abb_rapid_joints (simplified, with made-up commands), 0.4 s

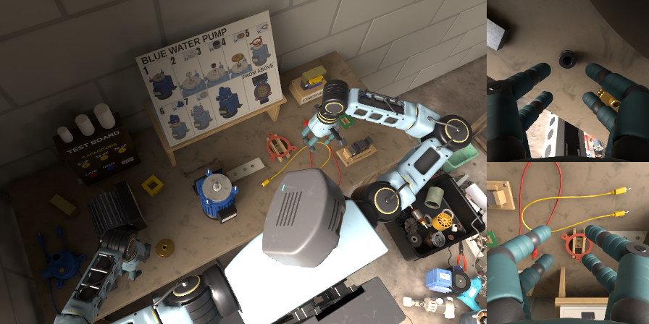R joints 107 84 -95 133 100 -97 -40, 342 -292 1022, 0 0 -100, 0 100 0, 35, tips 19 -25 131, 19 26 131, -19 25 131, -19 -25 131. L joints 40 94 -67 132 74 -68 172, 310 347 844, 0 0 -100, 64 -76 0, 36, tips 19 26 131, 19 -26 131, -19 -26 131, -19 26 131. Torso joints 696. Base. Camera -33 219 2009, 38 -25 -89, -48 -87 4
T_ROB_R: MoveAbsJ [107.0,83.8,-94.9,133.5,99.7,-97.3,-39.8], v10, fine, tool0;
T_ROB_R: g_MoveTo 34.8;
T_ROB_R: Set_thumb [18.5,-25.4,131.3];
T_ROB_R: Set_index [18.6,25.6,131.1];
T_ROB_R: Set_middle [-18.6,24.5,130.7];
T_ROB_R: Set_ring [-18.6,-25.2,130.8];
T_ROB_L: MoveAbsJ [39.6,94.4,-66.9,131.9,73.7,-67.5,171.6], v10, fine, tool0;
T_ROB_L: g_MoveTo 35.6;
T_ROB_L: Set_thumb [18.6,26.1,131.2];
T_ROB_L: Set_index [18.6,-25.7,131.1];
T_ROB_L: Set_middle [-18.6,-25.7,131.1];
T_ROB_L: Set_ring [-18.6,25.8,130.8];
Set_torso [696.3];
Set_base [0.0,0.0,0.0];

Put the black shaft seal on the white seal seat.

T_ROB_R: MoveAbsJ [107.7,83.7,-95.5,133.4,99.8,-97.4,-39.8], v10, fine, tool0;
T_ROB_R: g_MoveTo 34.7;
T_ROB_R: Set_thumb [18.5,-26.2,131.3];
T_ROB_R: Set_index [18.6,25.3,131.1];
T_ROB_R: Set_middle [-18.6,24.5,130.6];
T_ROB_R: Set_ring [-18.6,-24.7,131.0];
T_ROB_L: MoveAbsJ [38.8,91.8,-69.9,129.8,69.8,-65.9,172.8], v60, fine, tool0;
T_ROB_L: g_MoveTo 36.3;
T_ROB_L: Set_thumb [18.6,26.2,130.6];
T_ROB_L: Set_index [18.6,-26.5,130.9];
T_ROB_L: Set_middle [-18.6,-26.4,130.9];
T_ROB_L: Set_ring [-18.6,26.2,130.9];
